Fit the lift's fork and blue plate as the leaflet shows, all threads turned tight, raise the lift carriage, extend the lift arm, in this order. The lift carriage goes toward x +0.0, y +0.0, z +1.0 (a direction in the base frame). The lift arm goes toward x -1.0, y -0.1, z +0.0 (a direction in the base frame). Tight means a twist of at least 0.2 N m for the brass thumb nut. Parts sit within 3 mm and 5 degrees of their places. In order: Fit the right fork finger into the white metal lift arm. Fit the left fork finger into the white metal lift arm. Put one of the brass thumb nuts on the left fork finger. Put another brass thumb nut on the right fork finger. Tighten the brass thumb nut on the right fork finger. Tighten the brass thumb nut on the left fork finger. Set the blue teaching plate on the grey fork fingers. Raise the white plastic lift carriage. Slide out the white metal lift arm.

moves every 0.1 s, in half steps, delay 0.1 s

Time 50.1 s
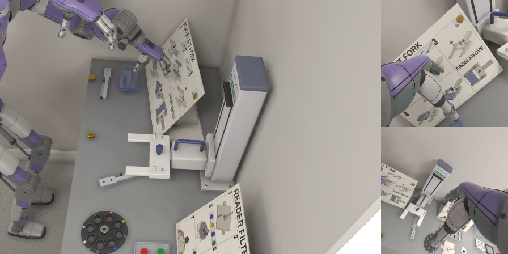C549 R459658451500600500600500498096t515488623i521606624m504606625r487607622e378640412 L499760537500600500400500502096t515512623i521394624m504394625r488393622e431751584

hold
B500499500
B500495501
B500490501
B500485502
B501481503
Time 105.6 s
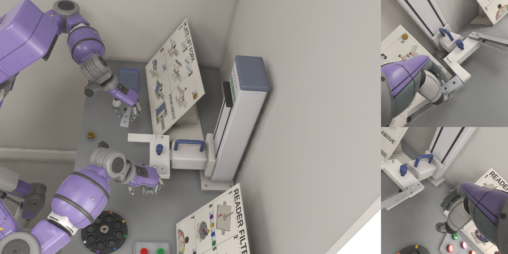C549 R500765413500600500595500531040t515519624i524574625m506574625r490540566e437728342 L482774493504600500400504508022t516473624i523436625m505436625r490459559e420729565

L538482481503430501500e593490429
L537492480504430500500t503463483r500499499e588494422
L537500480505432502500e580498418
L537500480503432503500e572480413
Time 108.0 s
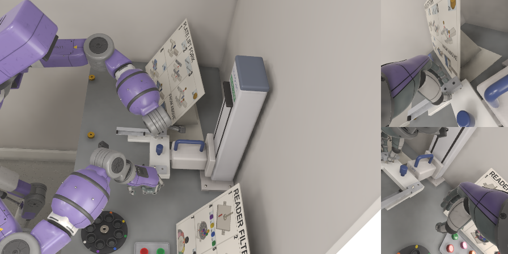C549 R500765413500600500595500531040t515519624i524574625m506574625r490540566e437728342 L508777481495600507501507400022t515473624i523436625m505436625r490457556e459714504

L500514500
L500516500
L502518499
L502518499
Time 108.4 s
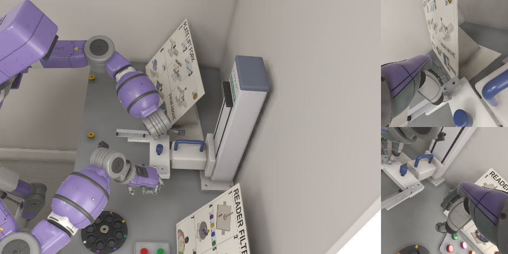C549 R500765413500600500595500531040t515519624i524574625m506574625r490540566e437728342 L508780481495600507501507400022t515473624i523436625m505436625r490457556e459716503

L500518500
L500518500
hold
hold
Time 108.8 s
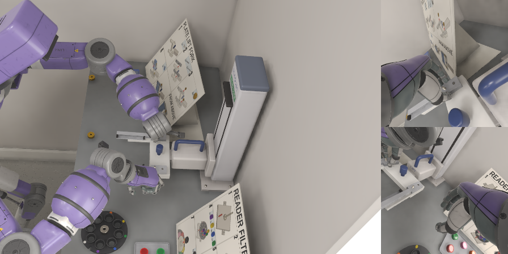C549 R500765413500600500595500531040t515519624i524574625m506574625r490540566e437728342 L508783481495600507501507400022t514472624i523436625m505436626r490457556e459718503

L500494500
L500484500
L500474500
L500472500
L500474500
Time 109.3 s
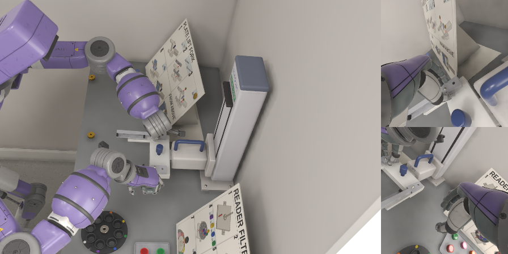C549 R500765413500600500595500531040t515519624i524574625m506574625r490540566e437728342 L508780481495600507501507400022t514473624i523436625m505436626r490457556e459716503

L500476500
L500484500
hold
hold
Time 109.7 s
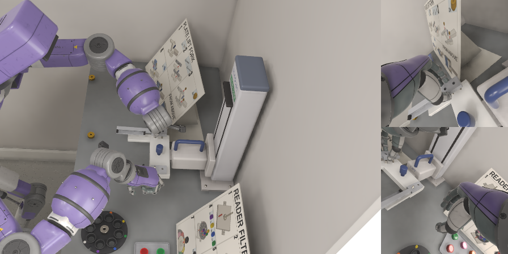C549 R500765413500600500595500531040t515519624i524574625m506574625r490540566e437728342 L508776481495600507501507400022t514473624i523436625m505436626r490457556e459714504

L500502500499498503500
L500502500499496503500
L499504498
L499506498
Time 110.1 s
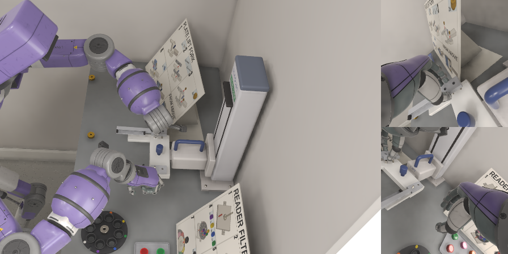C549 R500765413500600500595500531040t515519624i524574625m506574625r490540566e437728342 L508776481494600506502506400022t514473624i523436625m505436626r490457556e459715503

L500510500
L501510502e501502497
L500514500e500500496
L500514500
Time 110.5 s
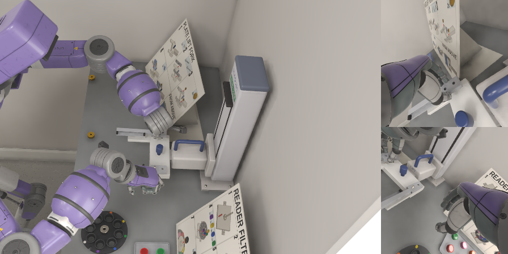C549 R500765413500600500595500531040t515519624i524574625m506574625r490540566e437728342 L508778481494600506502506400022t514473624i523436625m505436626r490457556e459716503

L500518500
L500520500
L500518500
L500514500
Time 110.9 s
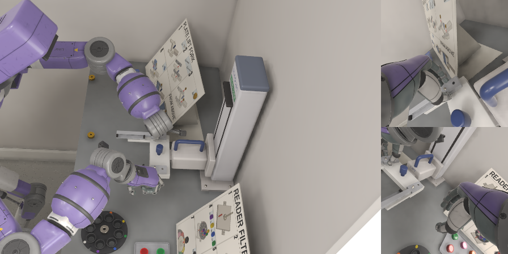C549 R500765413500600500595500531040t515519624i524574625m506574625r490540566e437728342 L508781481494600506502506400022t514472624i523436625m505436626r490457556e459717502

L500508500
hold
hold
R488506519500488500500t500499500i500501500m500501500 Lt501472490i498515495m501516493
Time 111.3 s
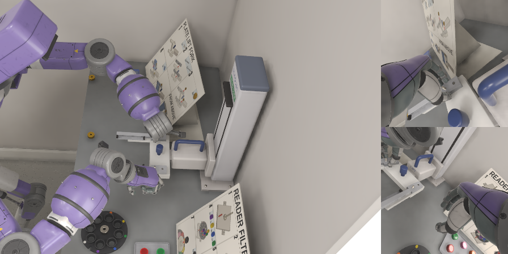C549 R500764413500600500595500531040t515519624i524574625m506574625r490540566e437728342 L508783481494600506502506400022t514472624i523436625m505436626r490457556e459718502

R474514540500474500500 Lt500490498i500505499m501506498
R456522566500458500500 L500502500t500501500i500499500m499500500
R445528582500446500500 Lt500501500i500499500m499499500
R438530592500440500500 L499500498t500502500i500498500m499499500
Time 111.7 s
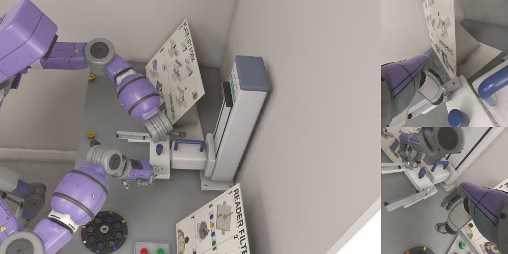C549 R494768423500600500587500550042t515518624i524575625m506575625r490540566e438729343 L508783481494600506502506400025t514474624i523434626m505434626r490457556e459718503

R435532595500438500500 L499494498t500502500i500498500m500498500
R437530594500438500500e532518539 L496476501500502500500t500506500i500495500m500495499r500501501
R438530592501438502500e537512546 L493456509500506500500t501508500i500491500m501490499r500501505
R438530592503438501500 L480442527499522498500t501506500i500493500m501493499r500503507
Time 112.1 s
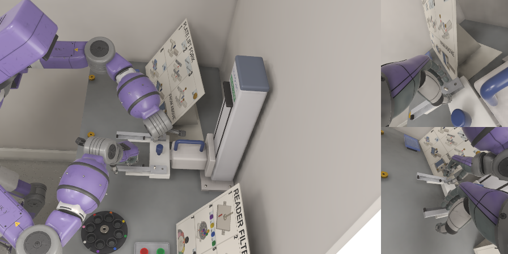C549 R481774442500600499557501582042t515518624i524575625m506575625r490540566e444734350 L508779481494600506501506400033t514478624i523430626m505430626r490457557e459717503

R437532594502438499500 L462436546497542499500r500502507e466406585
R436530597500440500500 L446432567496558500500i501499500m501500500r500501505e442384612
R437530594500440500500 L435434578496564500500e424408627
R435532595501438502500 L430442582496566500500e411454644
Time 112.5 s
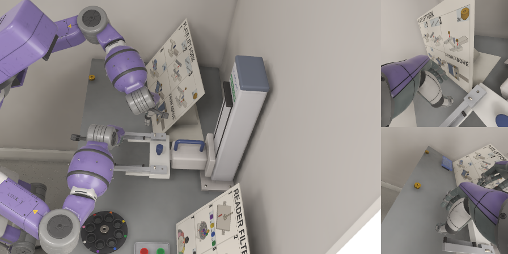C549 R469780461500600499516501599042t515518624i524575625m506575625r490540566e453737362 L500767492497600506470505405043t515482624i523424626m506425625r490460565e453700519

R438530592501438502500 L428448582496564501500r500500501
R438530592500440500500 L429462584496560501500
R439530589500442500500 L425472586496556501500e373544635
R448526577502450499500 L421484592496552501500e359580630
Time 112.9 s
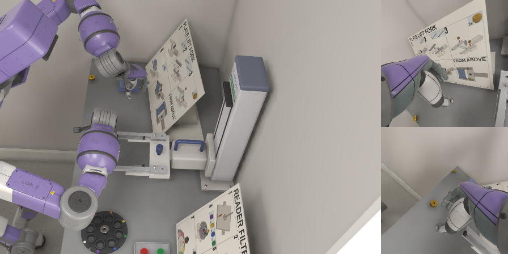C549 R456787481500600499473501596042t515518624i524575625m506575625r490540566e459742382 L486757509500600503432503427043t515482624i524424626m506425626r490460566e432694549

R465516554502464499500 L421494596496548501500e346604609
R480508527500480500500 L421502596498544501500e333606584
R493504509500494500500 L423508595498540501500
L426520592498534501500
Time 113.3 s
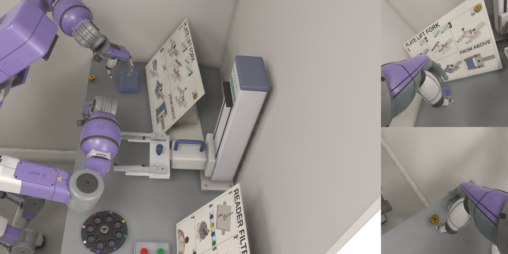C549 R449790491500600499452501588042t515518624i524575625m506575625r490540566e461745397 L470755528501600501411502454043t515482624i524424626m506425626r490460566e401713572

L428534587499530503500
L433550583499524503500
L439560576500518500500e374566471
L440574574500510500500e385558462
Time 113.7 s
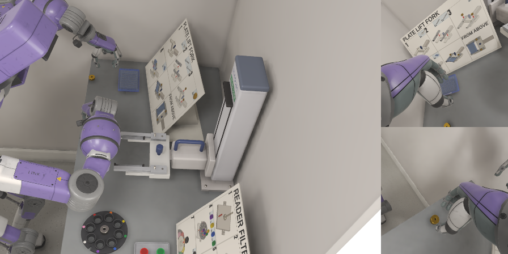C549 R449790491500600500452500588042t515518624i524575625m506575625r490540566e461745397 L456763546500600500404500473043t515482624i524424626m506425626r490460566e369730574

L444584568e401546458
L445592565501502502500e415534457
L449592562e429524458
L457576550e447516467
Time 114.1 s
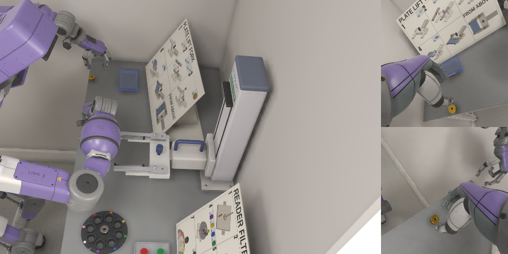C549 R450790491500600500452500588042t515518624i524575625m506575625r490540566e461745397 L444781560500600500403500476043t515482624i524424626m506425626r490460566e348740566

L467556538e466508477
L484528519e482506487
L494510507
hold
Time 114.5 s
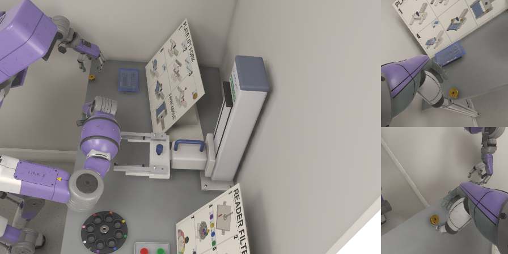C549 R450790491500600500452500588042t515518624i524575625m506575625r490540566e461745397 L439790567500600500403500476043t515482624i524424626m506425626r490460566e340742561

R500500500
R500502500 L500502500
R498516501 L500516500
R498532501t500503500i500497500m500497500 L500530500500498500500t500497501i500504500m500503500
R499540503500498500500t500505500i500495500m500495500 L502538499t500495501i500507500m500505500
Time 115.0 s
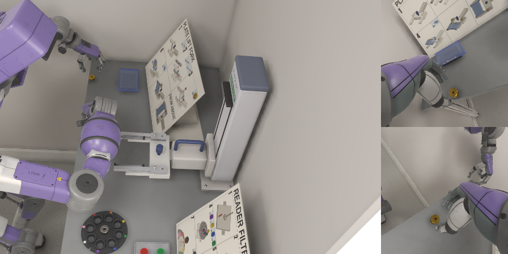C549 R449791491500600500452500588042t515518624i524575625m506575625r490540566e460746397 L439792567500600500403500476043t515482624i524424626m506425626r490460566e340742561

R499540503t500505500i500495500 L500538500t500495500m500505500
R498534501t500504500i500495500m500495500 L500532500t500494500i500507500m500505500e504510499
R499524498t500504500i500495500m500495500 L500524500t500494500i500507500m500505500
R502514499t500504500i500495500m500495500 L500514500t500495500i500507500m500505500
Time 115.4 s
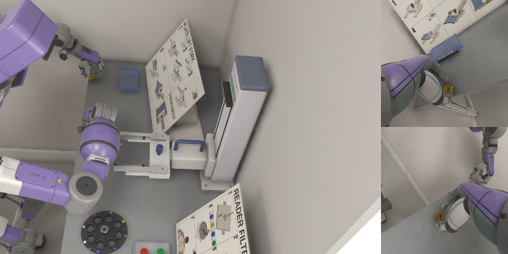C549 R449799491500600500451500587031t515523624i524570625m506570625r490540566e459750398 L439799567500600500403500476031t515477625i524432626m506430626r490460566e340743561

R502508499t500504500i500495500m500495500 Lt500494500i500507500m500506500
Rt500504500i500495500m500495500 L500502500t500494500i500507500m500506500
Rt500504500i500495500m500495500 Lt500499499i499502499m500506499
Rt500499500i500499500m500498500 Lt501491498i499507498m500503499
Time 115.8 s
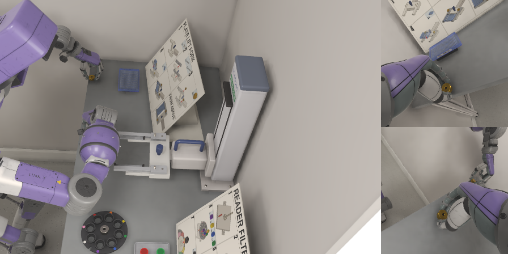C549 R449801491500600500451500587021t515527624i524564626m506564625r490540566e459751398 L439801567500600500403500476020t515472625i525438627m506437626r490460566e341744561

Rt501514496i499493498m500494497r500500499 Lt502476492i497513495m500509495r500500498
R500498500t503529489i498487495m500488494r500500497 L500500500t503468488i497516494m499512494r500500497
R500490500t505539482i497481492m499483491 L500488500
R502474499t504536483r500500497 L503476497i497516494m499513494r500500497
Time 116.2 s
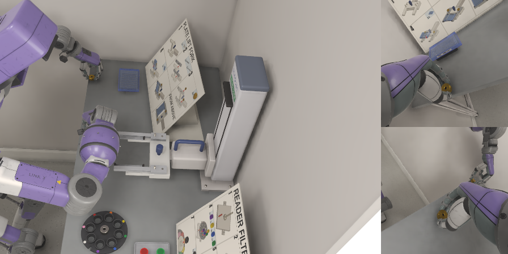C549 R449801491500600500451500587017t515530624i524562625m506562625r490540565e459751398 L439801567500600500403500476017t514471625i524440626m506438625r490460564e341744561

R514452491t505536483i496480492m499482491r500500497e509470490 L518466478r500500497
R528432479t505535484e513458482 L537462456500498500500t505472489
R545420466r500500497e512454474 L556466434501494502500r500500497e565482542
R559414459501498502500e510454471 L570470418501492502500t506468487i496518493m500515493e596456556
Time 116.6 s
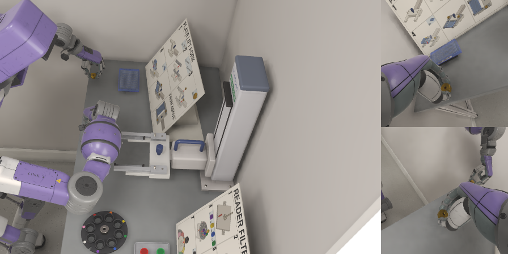C549 R452792489501600500451500587015t515531623i524562625m504560624r490540561e460746396 L442795562500600500403500475016t513470624i524440626m505438625r490460561e344743563

R568420453i497479491r500501497 L575472410500494500500t506465484i496520492m500516492r500499497e620438558
R573434449 L576474407500494500500t507462482i496522491m500518491e636434549
R577450443498498501500 L576474407497494499500r500499498e649438532
R584464439m501484492r500501498 L576472407497494499500r500499498
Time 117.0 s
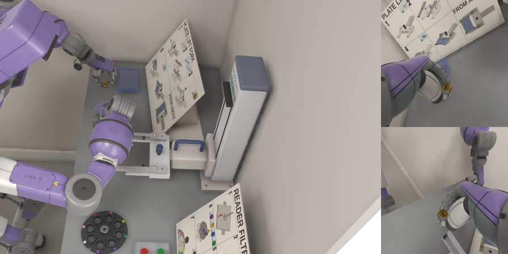C549 R465776479500600500451500587015t515531624i524562625m504560624r490541558e462738389 L457789545500600500404500470014t513469624i527441626m506438625r490459558e367732574

R592480433500496500500 L578472407500494500500t509464483m498518491
R594494433 L576474407500494500500t511464482i489518491r500499499
R597500429499498498500 L576472407500494500500e651444458
R597500429497498499500 L576472407500492500500t513463482i491520491
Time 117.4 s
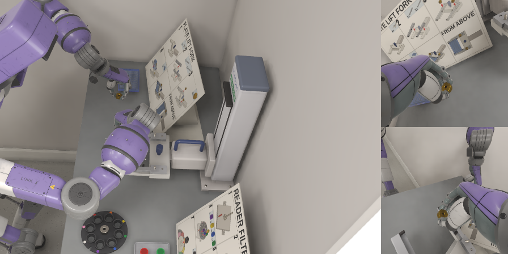C549 R483771466499600501449499586015t515531624i524562625m505560624r490542556e461735385 L472784525500600500406500466012t510468623i529443625m509438625r490458556e400720573

R597500429 L577470409499492498500
R592502433499498498500 L576474407499494498500t508463482i496526489m498517492
R572514447499498498500 L577472405499494498500e606468418
R546524468 L577472405500494500500t502462482i496527488m498513493e597472410
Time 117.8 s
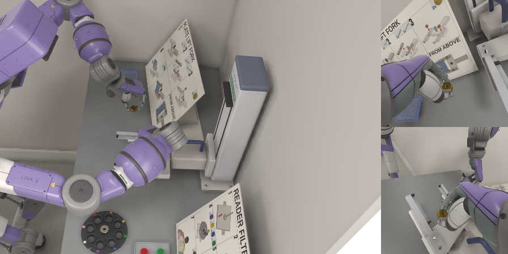C549 R503771451499600500448499585015t515531624i524562625m506560624r490542556e462733387 L488778506500600500408500461015t520469624i523437627m507441624r490457556e426711560

R520520486 L574472408500494500500t497462482i500528488m499509495e583474407
L573476411500494500500t490465483m500505498
R502502499t503529488i497482493m500487494r500501499 L558492431
Rt502525490i497484494m500489495 L535510457499498498500t490465483i497529487m501507497
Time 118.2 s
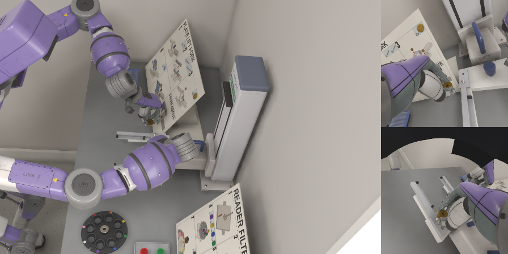C549 R509775446500600500447500585015t515531624i524562625m506560624r490542556e463733391 L503773487499600500410499457011t526467624i522437627m505445622r490457556e444706541

Rr500501500 L516514481
Lt493471487i497524490m500508496r500499500
Lt497475490i496521491
Lt503476491i495519492m500513494
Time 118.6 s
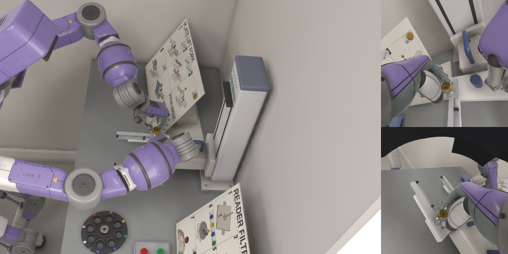C549 R509774446500600500447500585015t515531624i525562625m506561625r490543556e463732391 L508774481500600500410500456014t512467624i526439626m506438626r490457556e448708534

Lt510474491m500516493
R500502500 L497500499t513473490i496516494
R499504498 L494500496m500515493
R499506498 L494502496t511471489m500513494
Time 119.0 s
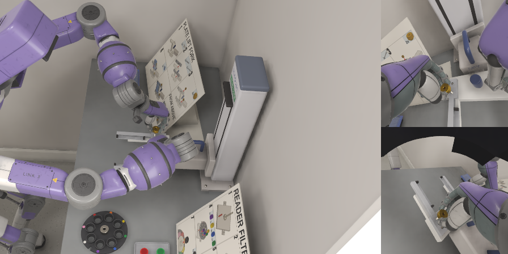C549 R509775446500600500447500585015t515531624i525562625m506561625r490543556e463732391 L508774481500600500410500456014t508469624i525441625m506438625r490456556e448708534

R499506498 Lt509468486i495520491m499514493
R500508500e500498500 L500504500t508464484i494523490m499515493
R500510500e500496500 L500506500t507462482i494524489m499516492
R502512499 L500510500
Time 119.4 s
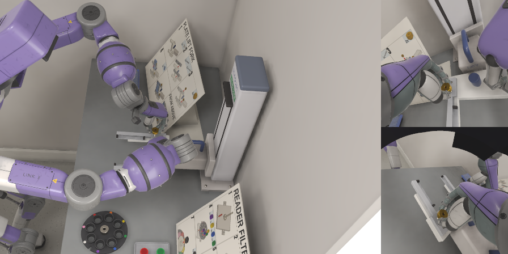C549 R509776446500600500447500585015t515531624i525562625m506561625r490543556e463733390 L507775480500600500410500456015t514469624i524439626m505440624r490456556e448708534

R500512500 L500512500t506466485i496523490m501513494
R500510500t504525491 L500514500t506470488i493519492m502512495
L500512500t506472489i492517493m501512495
Rt504527489i496483493 L499510498t508472489m500513494
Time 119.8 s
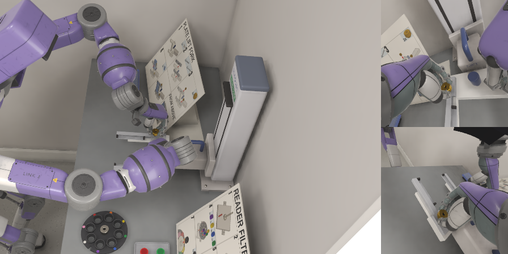C549 R509778446500600500447500585016t514531624i524562625m506561625r490543556e463733391 L507777480500600500410500456012t513468624i529443625m506439625r490456556e449709534

Rt504526490i497484494m500489495 L500504500
Ri497484494 L499502498t507473489m500513494
Lt508470487i493520491m499514493
Lt508466484i493521490m499516492
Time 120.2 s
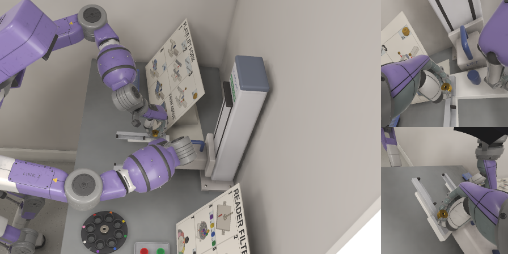C549 R509778446500600500447500585016t515531624i525561625m506561625r490543556e463733391 L507778481500600500410500456014t513469624i527441626m506439625r490456556e449710534

Lt509463482i494524489m500517491
R499502498500506500500 L498500501501508502500
R499502498498546501500 L498500501501546502500i496524489
R499502498498588501500t505528489i496483493m500488494 L498502501501586502500
